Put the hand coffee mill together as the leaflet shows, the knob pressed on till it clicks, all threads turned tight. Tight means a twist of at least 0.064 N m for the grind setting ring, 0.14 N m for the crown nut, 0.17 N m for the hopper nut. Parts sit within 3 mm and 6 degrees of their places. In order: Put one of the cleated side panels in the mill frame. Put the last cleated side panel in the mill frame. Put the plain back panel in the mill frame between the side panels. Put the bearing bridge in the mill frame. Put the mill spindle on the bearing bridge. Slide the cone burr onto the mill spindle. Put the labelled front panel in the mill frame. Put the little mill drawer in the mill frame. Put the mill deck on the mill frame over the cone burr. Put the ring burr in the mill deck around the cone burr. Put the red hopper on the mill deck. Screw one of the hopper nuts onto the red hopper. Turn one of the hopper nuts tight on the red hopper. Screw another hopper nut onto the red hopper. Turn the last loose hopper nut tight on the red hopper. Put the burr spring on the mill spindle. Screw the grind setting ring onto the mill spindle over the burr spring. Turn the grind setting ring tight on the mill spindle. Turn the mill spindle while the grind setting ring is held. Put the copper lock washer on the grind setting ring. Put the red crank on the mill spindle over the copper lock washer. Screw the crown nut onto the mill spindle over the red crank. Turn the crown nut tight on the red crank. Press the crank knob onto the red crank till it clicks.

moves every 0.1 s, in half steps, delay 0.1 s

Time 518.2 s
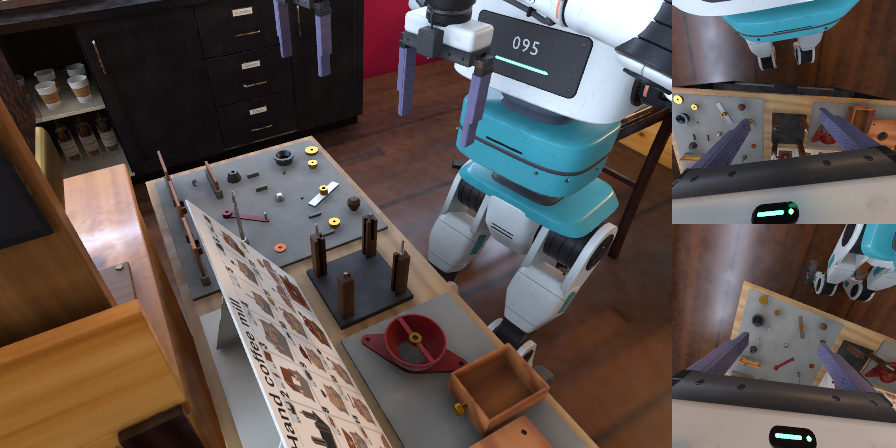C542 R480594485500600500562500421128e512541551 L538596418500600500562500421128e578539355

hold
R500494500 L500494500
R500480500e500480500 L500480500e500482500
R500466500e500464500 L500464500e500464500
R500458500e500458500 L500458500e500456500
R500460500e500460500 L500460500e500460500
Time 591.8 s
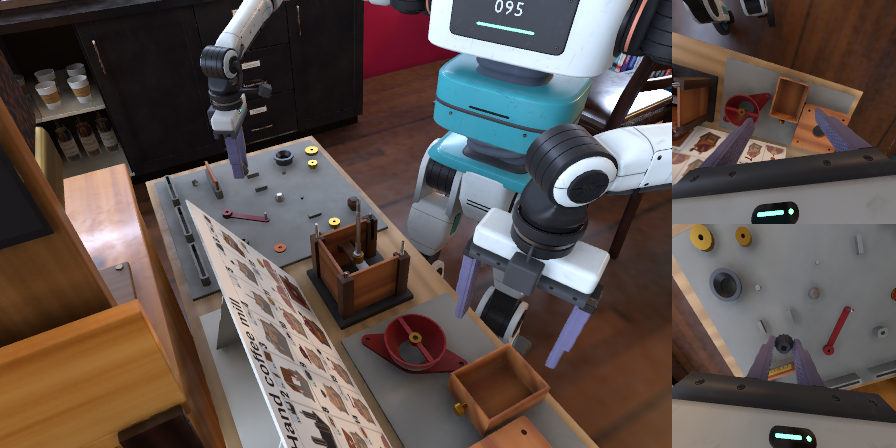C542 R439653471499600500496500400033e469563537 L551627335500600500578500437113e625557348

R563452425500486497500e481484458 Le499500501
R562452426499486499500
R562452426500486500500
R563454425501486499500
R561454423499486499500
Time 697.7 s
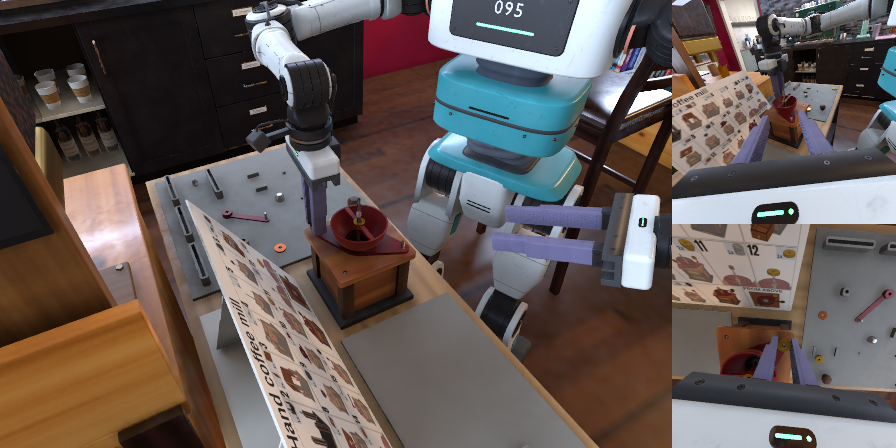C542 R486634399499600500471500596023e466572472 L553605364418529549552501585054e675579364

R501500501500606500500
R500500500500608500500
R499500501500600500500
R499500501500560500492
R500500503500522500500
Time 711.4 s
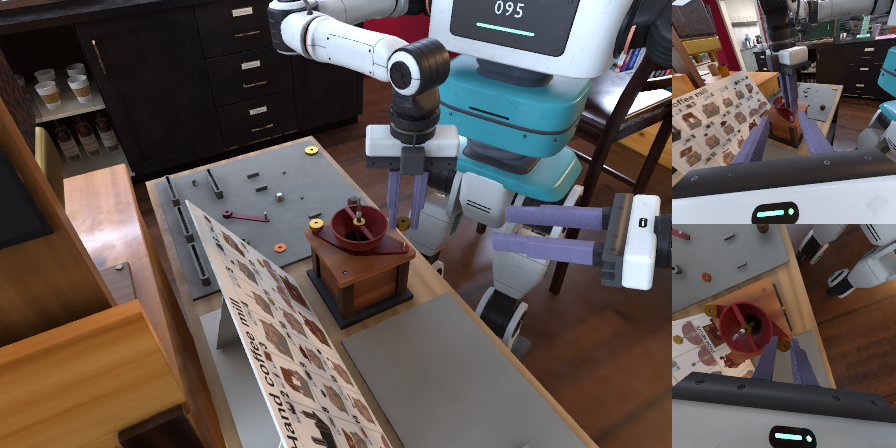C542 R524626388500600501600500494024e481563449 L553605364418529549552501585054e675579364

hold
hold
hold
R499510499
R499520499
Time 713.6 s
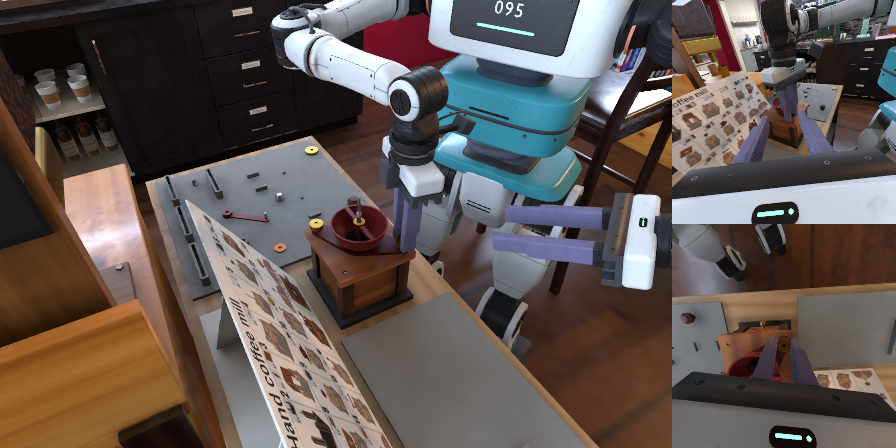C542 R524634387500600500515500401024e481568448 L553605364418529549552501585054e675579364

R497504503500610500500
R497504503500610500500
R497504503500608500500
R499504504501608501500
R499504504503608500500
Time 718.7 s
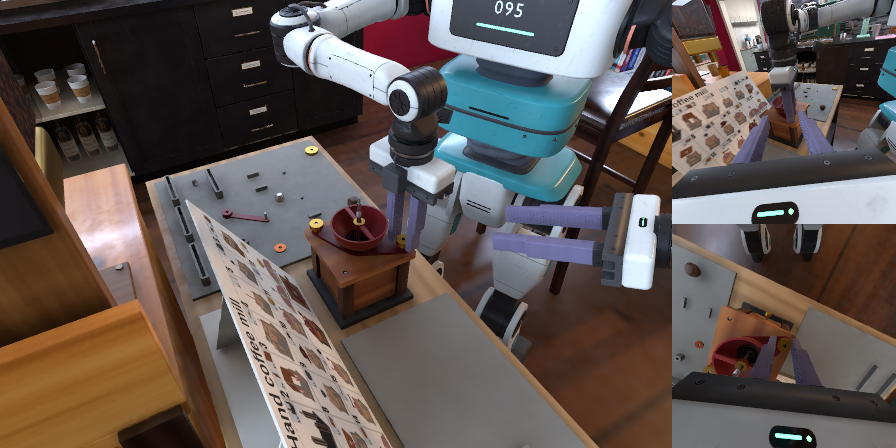C542 R524634387500600500573500432029e481567449 L553605364418529549552501585054e675579364

R499500499500398500500
R499500499500398500500
R500500500500422500500
R500500500500462500500
hold
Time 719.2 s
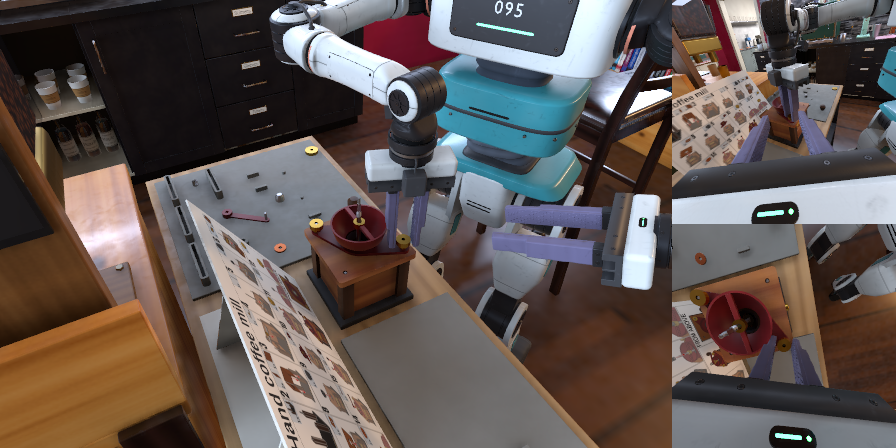C542 R524634387500600500600500509029e481566449 L553605364418529549552501585054e675579364

hold
R500500500500502500488
hold
hold
hold
hold
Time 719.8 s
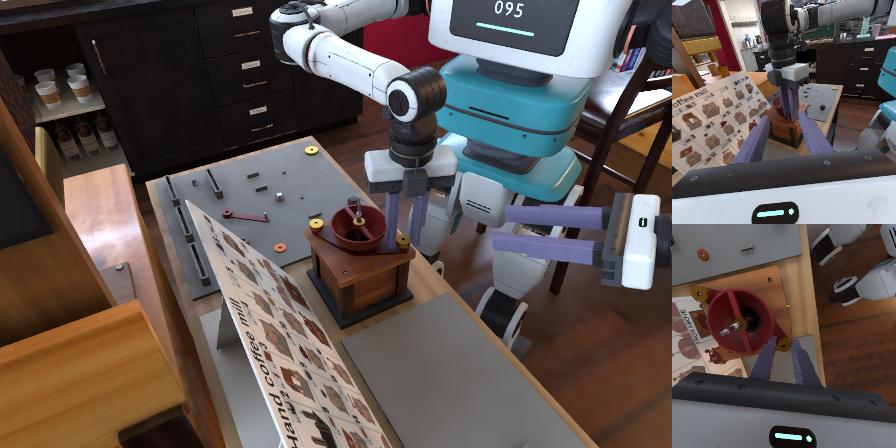C542 R524634387500600500599500510029e481566449 L553605364418529549552501585054e675579364

hold
hold
hold
R500500500500524500492
R500500500500566500500
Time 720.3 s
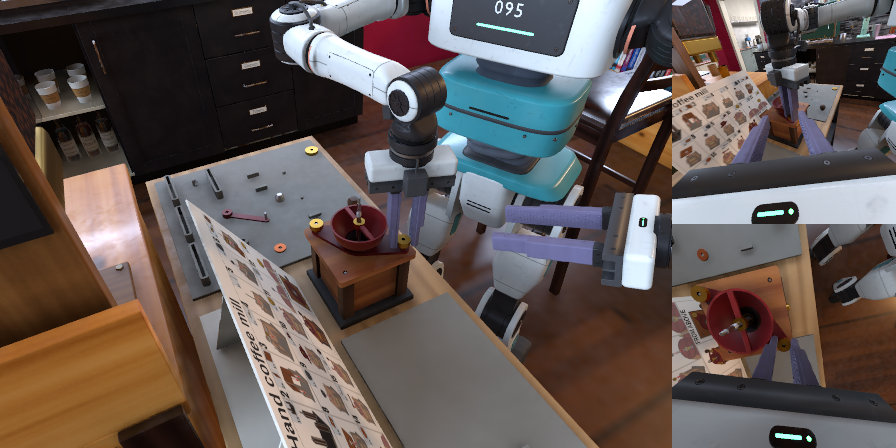C542 R524634387500600500600500508024e481566449 L553605364418529549552501585054e675579364

R500500500501592501500
R500500500501600501500
R499500501500604500500
R499500501500604500500
R499500501501602501500
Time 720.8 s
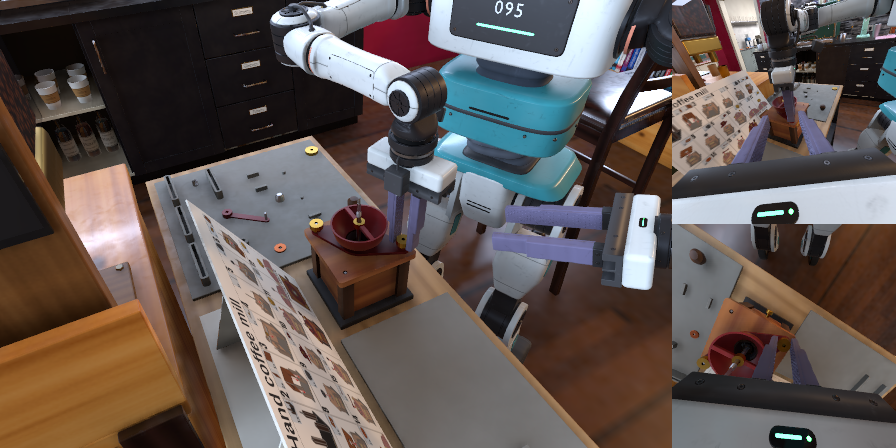C542 R524634387500600500568500427024e481567449 L553605364418529549552501585054e675579364

R499500501501602501500
R499500501500604500500
R499500501500604500500
R499500501501602501500
R497500503501602501500
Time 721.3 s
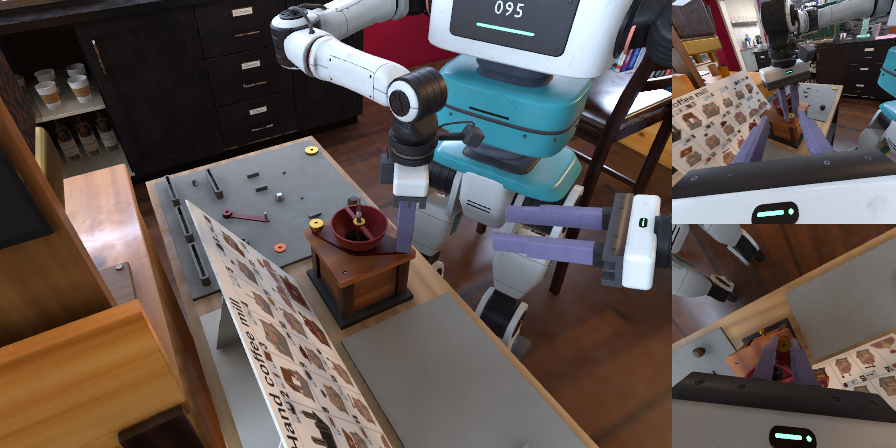C542 R524634387500600500477500403024e481568449 L553605364418529549552501585054e675579364

R497500503501604501500e500516503
R499500504501604501500
R499500504500602500500
R499500504501602499500
R499500504503604500500
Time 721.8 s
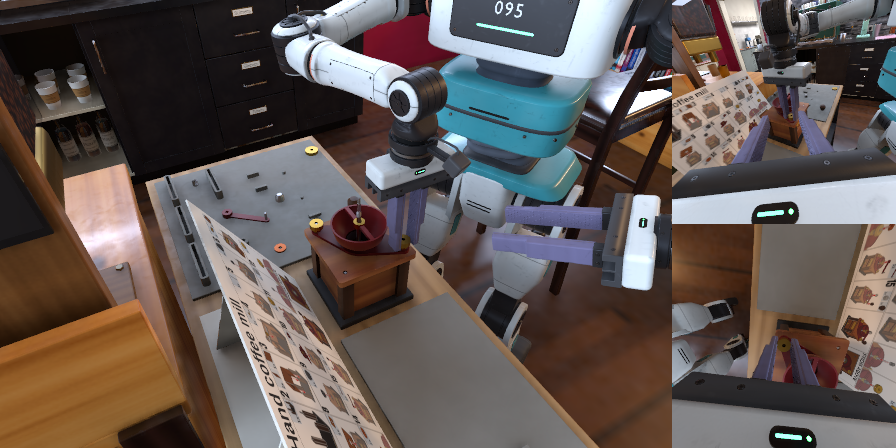C542 R524634387500600499406500465024e481571449 L553605364418529549552501585054e675579364

R499500504503604500500
R499500504503602500500
R499500504503602500500
R502500504501604501500
R502500504501604501500
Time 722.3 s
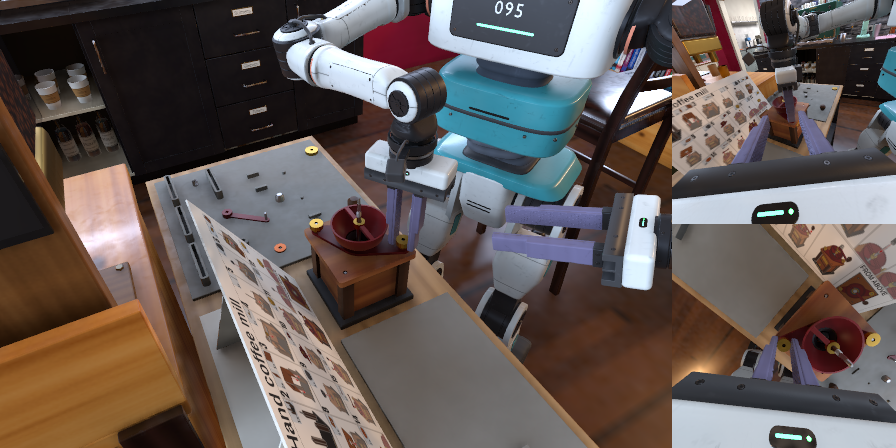C542 R524634387500600500419500559024e482573449 L553605364418529549552501585054e675579364

R502500504501602499500
R502500504501602499500
R502500504503602500500
R500500503503602500500
R500500503500602500500
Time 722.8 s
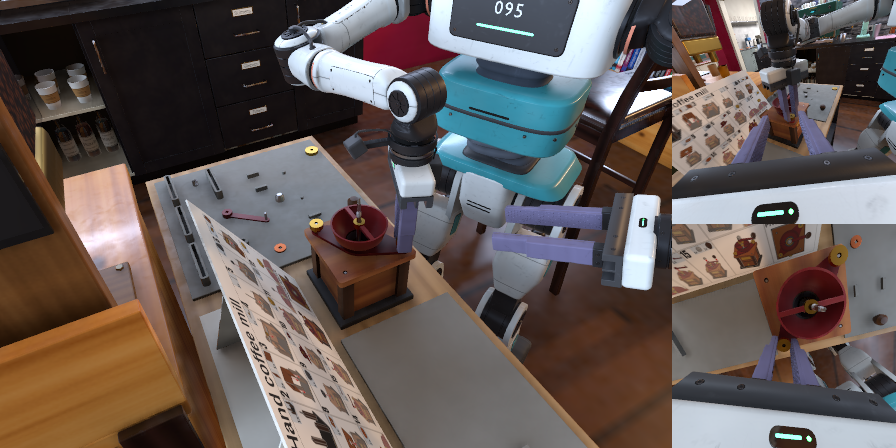C542 R524634387500600500505500600024e482576449 L553605364418529549552501585054e675579364

R501500501500604500500
R501500501503580500500
R501500501501536499500
R501500501500508500500
hold
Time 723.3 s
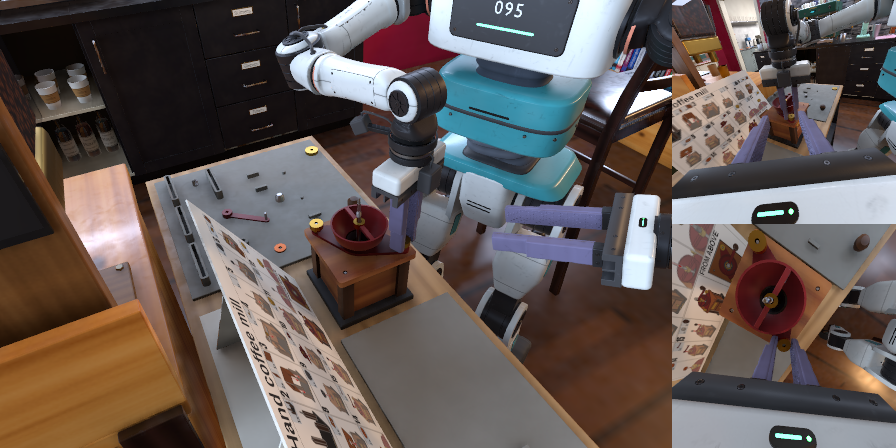C542 R524634387500600500565500576024e483578449 L553605364418529549552501585054e675579364

hold
R501500501500500500510
R501500501500500500505
hold
hold
R500500500
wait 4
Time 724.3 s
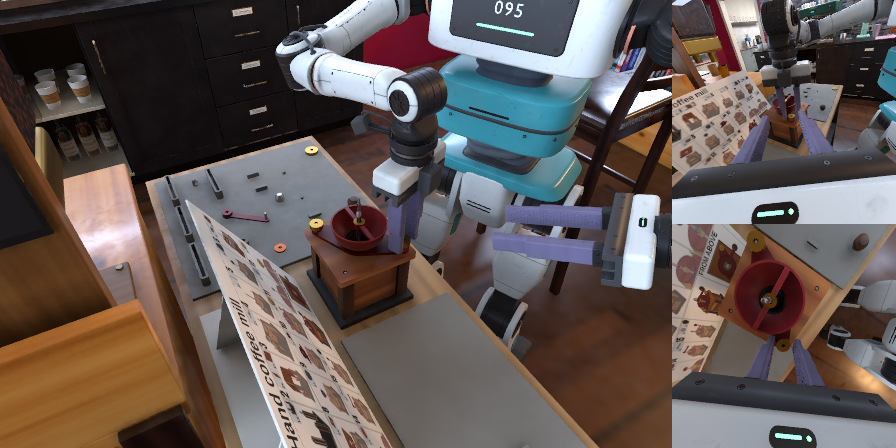C542 R524634387500600500565500576034e483578449 L553605364418529549552501585054e675579364

hold
R500500500500476500500
R500500500500434500500
R500500500500408500500
R500500500501400499500
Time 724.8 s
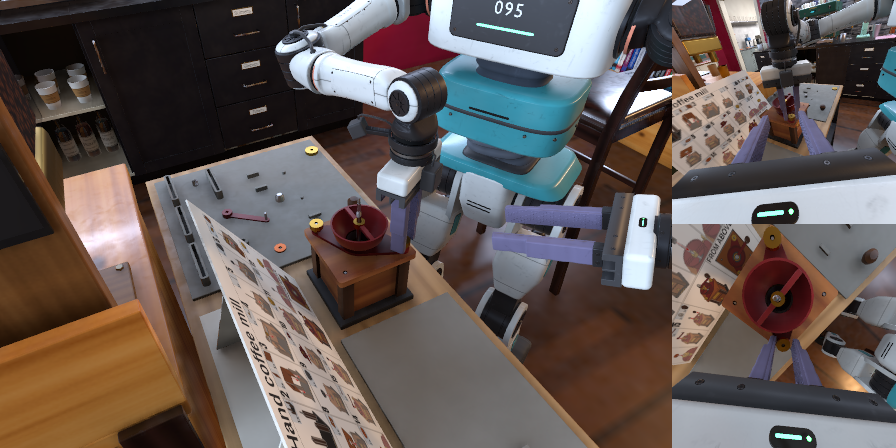C542 R524634387500600500546500589029e482577449 L553605364418529549552501585054e675579364

R500500500500398500500
R500500500500398500500
R500500500500398500500
R500500500500396500500
R500500500500396500500
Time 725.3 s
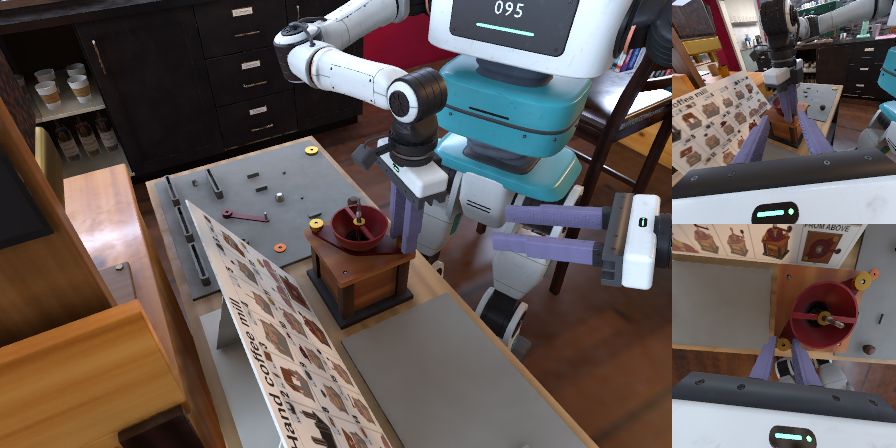C542 R524634387500600500452500588029e482574449 L553605364418529549552501585054e675579364

R500500500499398499500
R500500500499398499500
R500500500500398500500
R500500500500398500500
R500500500500398500500
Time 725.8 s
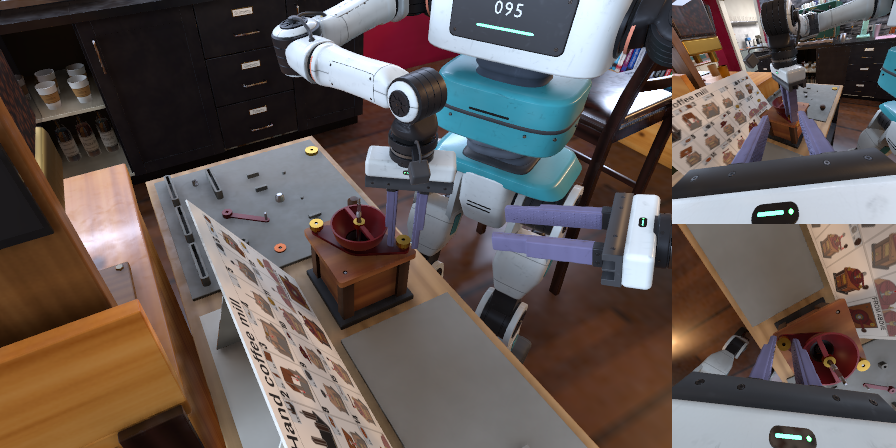C542 R524634387500600500400500509029e481571449 L553605364418529549552501585054e675579364

R500500500500398500500
R500500500501398499500
R500500500501398499500
R500500500500398500500
R500498500500398500500
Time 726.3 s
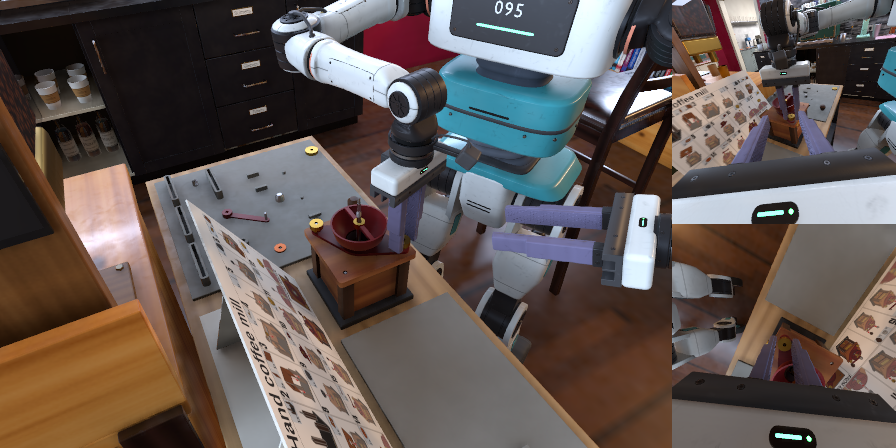C542 R524634387500600501437501422029e481569448 L553605364418529549552501585054e675579364

R500498500500398500500
R500500500499398499500
R500502500500398500500
R500500500500398500500
R500500500501398499500
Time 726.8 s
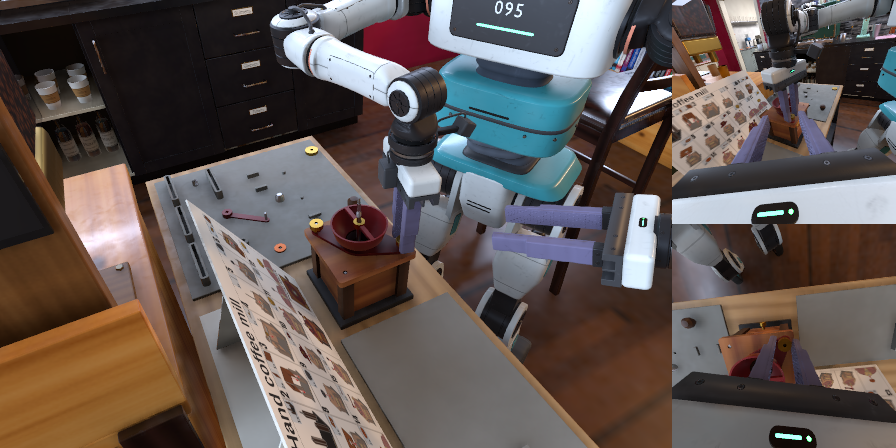C542 R524634387500600500530500405029e481568449 L553605364418529549552501585054e675579364

R500500500500398500500
R500500500500398500500
R500500500500398500500
R499500499500398500500
R500500500500420500500
